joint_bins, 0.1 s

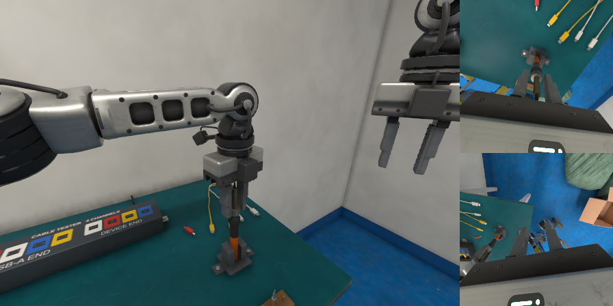R joints 146 46 -123 89 -54 102 -110, 417 -276 266, 0 0 -100, -57 -82 0, 34. L joints 112 8 -97 75 -68 93 -73, 463 -9 148, 1 0 -100, 66 -75 0, 30. Torso joints 232. Base. Camera 133 0 386, 94 0 -34, 0 -100 0

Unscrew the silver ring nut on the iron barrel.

128 128 128 128 128 128 128 79 125 128 133 128 124 131 87 69 128 128 128 128
